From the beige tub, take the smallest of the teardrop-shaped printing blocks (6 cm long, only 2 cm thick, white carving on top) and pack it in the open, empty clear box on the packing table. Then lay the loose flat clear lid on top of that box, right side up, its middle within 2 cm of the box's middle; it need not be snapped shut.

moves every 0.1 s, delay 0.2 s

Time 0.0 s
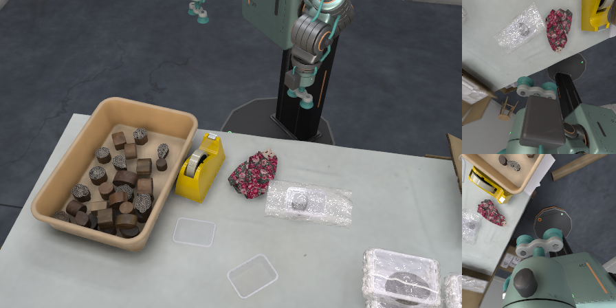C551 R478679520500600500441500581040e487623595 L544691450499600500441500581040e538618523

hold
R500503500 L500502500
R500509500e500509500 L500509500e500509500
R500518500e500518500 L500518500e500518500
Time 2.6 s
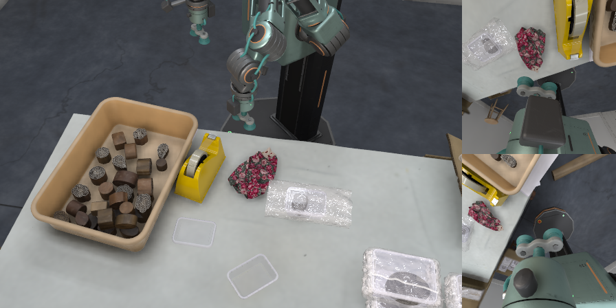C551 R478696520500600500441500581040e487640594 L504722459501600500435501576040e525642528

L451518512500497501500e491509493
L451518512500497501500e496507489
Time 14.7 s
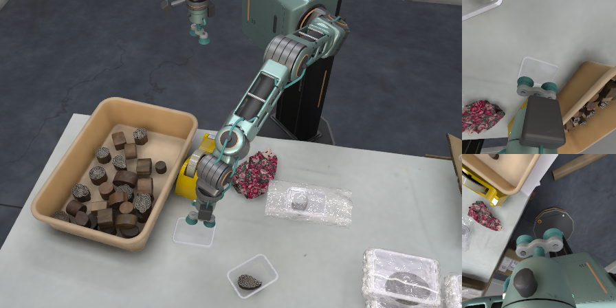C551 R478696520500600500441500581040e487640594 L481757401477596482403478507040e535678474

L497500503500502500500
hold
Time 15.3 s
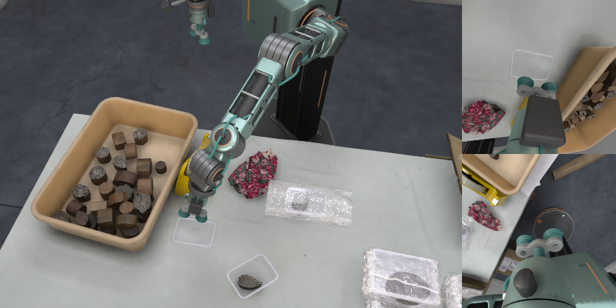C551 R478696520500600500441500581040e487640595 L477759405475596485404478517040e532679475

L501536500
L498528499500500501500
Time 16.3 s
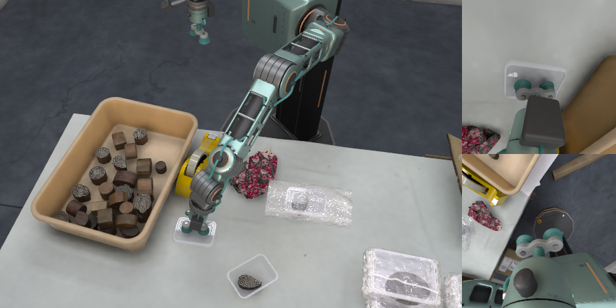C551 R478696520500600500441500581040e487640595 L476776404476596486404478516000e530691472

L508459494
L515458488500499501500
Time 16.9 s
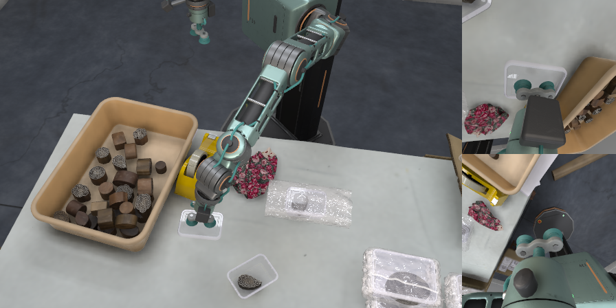C551 R479696520500600500441500581040e487640595 L483758399477596485403478510000e535681472

L531499471499482501500
L534500469499482501500
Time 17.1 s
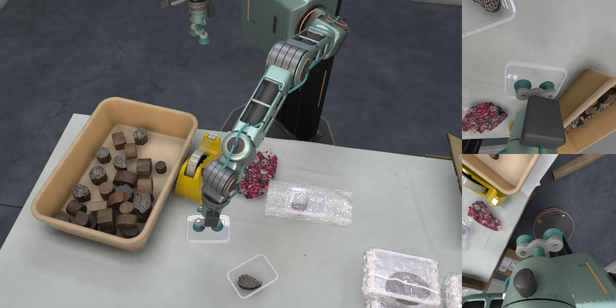C551 R478696520500600500441500581040e487640595 L490757393479596481403478494000e538681470

L534501469499482501500
L533500470499483501500
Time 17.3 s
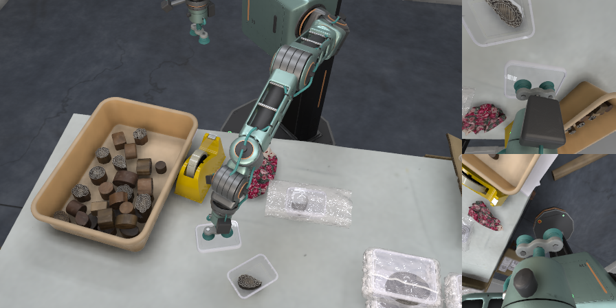C551 R478696520500600500441500581040e487640595 L497756387482596478404478481000e541683468

L532500471499484501500
L530501473499484501500
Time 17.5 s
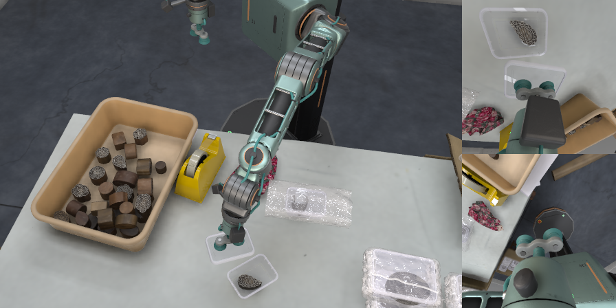C551 R478696520500600500441500581040e487640595 L503757382484596477407478472000e543685467

L524501477498487501500
L519500482498490500500
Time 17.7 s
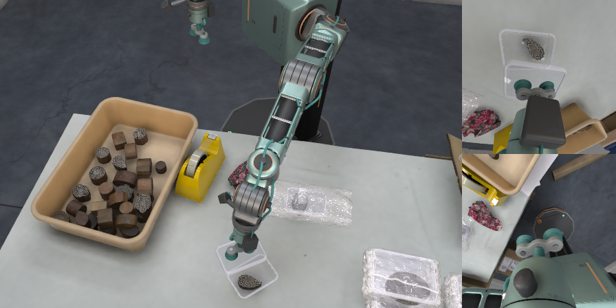C551 R478696520500600500441500581040e487640595 L510756376487596475411478461000e545689464

L511500489499494500500
L503500496
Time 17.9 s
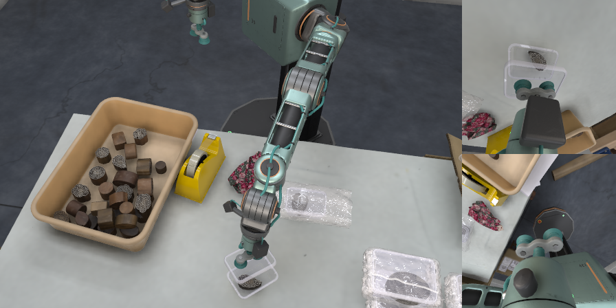C551 R478696520500600500441500581040e487640595 L516757371490596473416478451000e548695462

L499500499498500501500
hold
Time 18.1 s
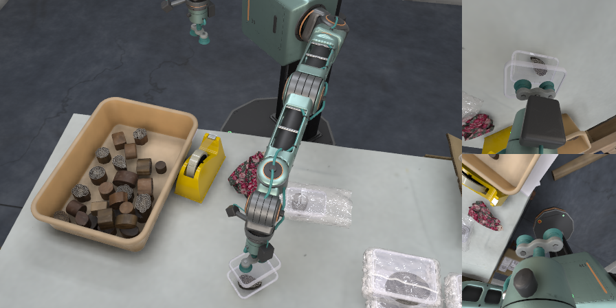C551 R478696520500600500441500581040e487640595 L517757370491596473416478450000e548696461

hold
hold
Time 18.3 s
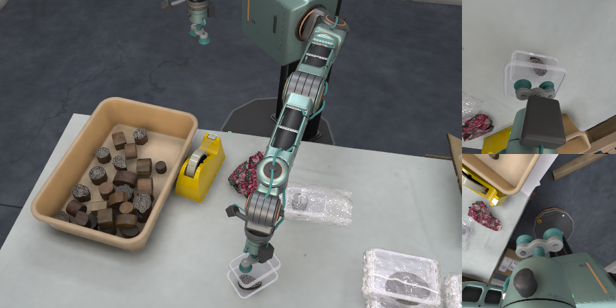C551 R478696520500600500441500581040e487640595 L517757370491596473417477450000e548696461

hold
L499500498
L499500498
L499501498
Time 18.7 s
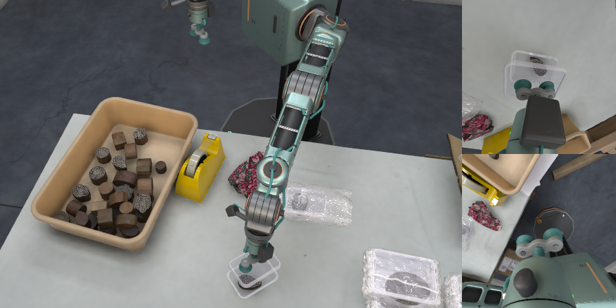C551 R478696520500600500441500581040e487640595 L517757370491596473416477450000e548696461

hold
hold
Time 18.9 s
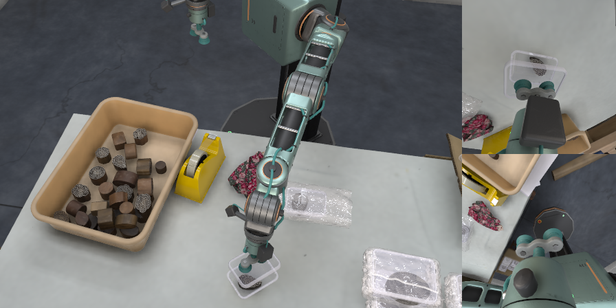C551 R478696520500600500441500581040e487640595 L517756370491596473416477450000e548696461

hold
L499509496498501504500
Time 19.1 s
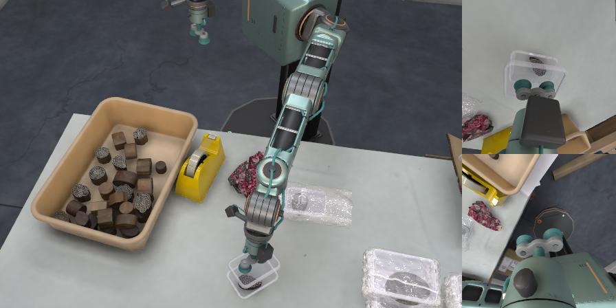C551 R478696520500600500441500581040e487640595 L517757370491596473416477450000e548697461

L497518493498501506500
L498521494
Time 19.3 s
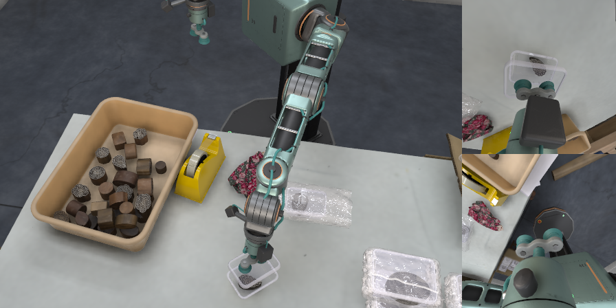C551 R478696520500600500441500581040e487640595 L517757370491596473416477450000e548697461

L498518496
L498512498
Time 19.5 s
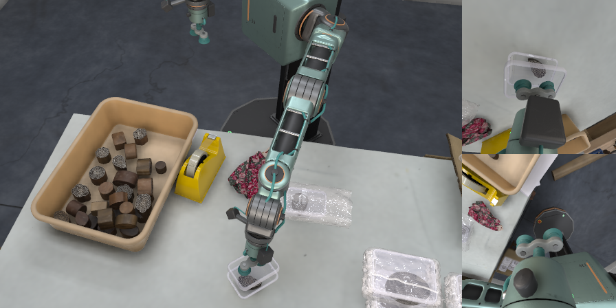C551 R478696520500600500441500581040e487640595 L516761369486595472417473451000e549702460

L499507499
L500504499
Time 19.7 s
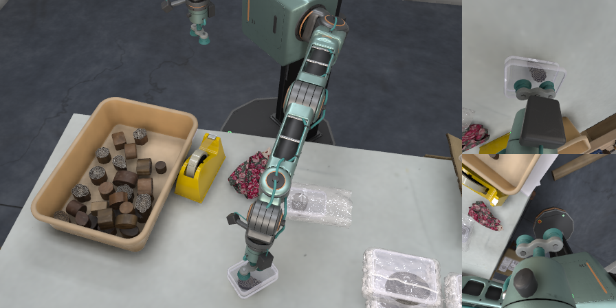C551 R478696520500600500441500581040e487640595 L516764368486595472417473451000e549703460

hold
hold
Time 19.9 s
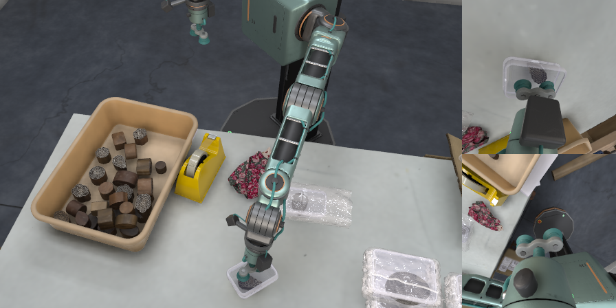C551 R478696520500600499441500581040e487640595 L516765368486595472417473451000e548705460

L499503497498500502500
hold
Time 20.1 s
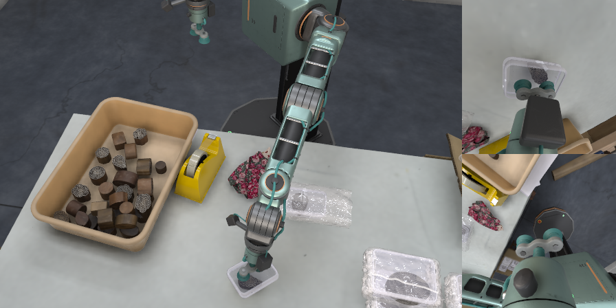C551 R478696520500600499441500581040e487640595 L516766368486595472417474451000e548705460

L500503498
hold
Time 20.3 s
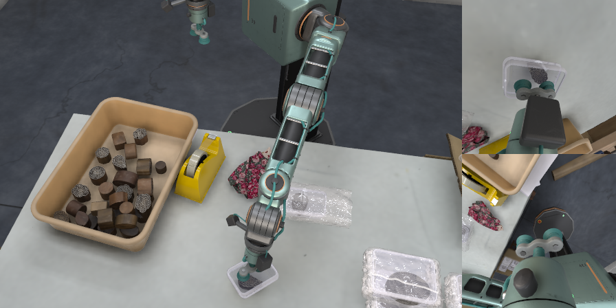C551 R478696520500600500441500581040e487640595 L516766368486595472417473451000e549705460

hold
L500502497500500500530
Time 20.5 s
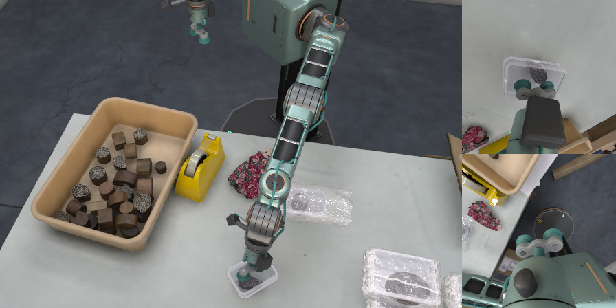C551 R478696520500600499441500581040e487640595 L516766369486595472417473451000e549705460

L499501497
L499498497
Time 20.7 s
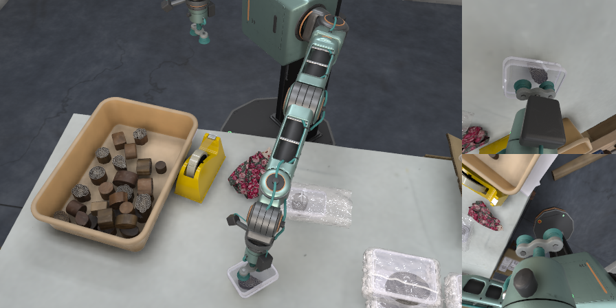C551 R478696520500600500441500581040e487640595 L516766369486595472417473451000e549704460

L500492498
L501481501
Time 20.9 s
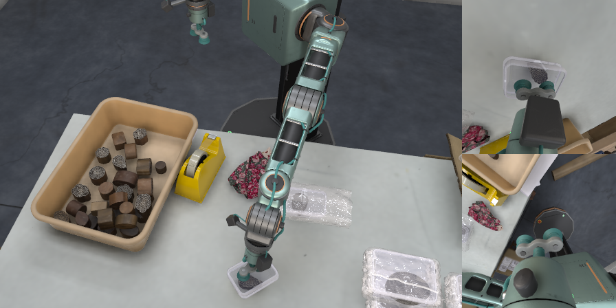C551 R478696520500600500441500581040e487640595 L516766368486595473417474451040e548707460

L502473504
L503465510
